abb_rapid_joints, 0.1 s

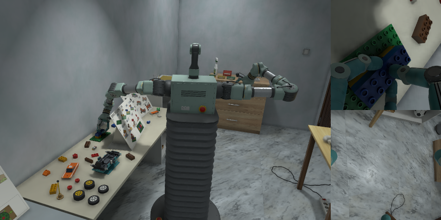R joints 88 101 -62 134 -100 86 -127, 346 -383 392, 51 30 -81, 70 -69 18, 142, tips 0 -82 147, 71 41 147, -71 41 147. L joints 69 69 -121 53 -114 96 121, 216 700 43, -62 17 -77, -74 21 64, 21, tips 0 13 140, 20 -2 144, -21 -2 143. Torso joints 427. Base. Camera -1424 77 901, 93 6 -37, 7 -100 2
T_ROB_R: MoveAbsJ [87.9,101.0,-61.8,133.9,-99.5,85.7,-127.3], vmax, fine, tool0;
T_ROB_R: g_MoveTo 142.1;
T_ROB_R: Set_thumb [0.0,-81.8,146.7];
T_ROB_R: Set_index [70.7,40.8,146.7];
T_ROB_R: Set_middle [-70.7,40.8,146.7];
T_ROB_L: MoveAbsJ [69.4,68.7,-121.0,52.7,-114.4,96.1,121.3], vmax, fine, tool0;
T_ROB_L: g_MoveTo 20.5;
T_ROB_L: Set_thumb [0.0,13.4,140.3];
T_ROB_L: Set_index [20.4,-2.1,143.5];
T_ROB_L: Set_middle [-20.8,-2.0,143.4];
Set_torso [427.3];
Set_base [0.0,0.0,0.0];

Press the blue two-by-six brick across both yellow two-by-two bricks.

T_ROB_R: MoveAbsJ [87.9,101.2,-61.8,133.8,-99.4,85.7,-127.6], vmax, fine, tool0;
T_ROB_L: MoveAbsJ [71.0,70.1,-121.0,55.1,-115.4,96.5,121.8], vmax, fine, tool0;
T_ROB_L: g_MoveTo 21.1;
T_ROB_L: Set_thumb [0.0,15.4,140.3];
T_ROB_L: Set_index [21.4,-3.1,143.5];
T_ROB_L: Set_middle [-21.8,-3.0,143.4];
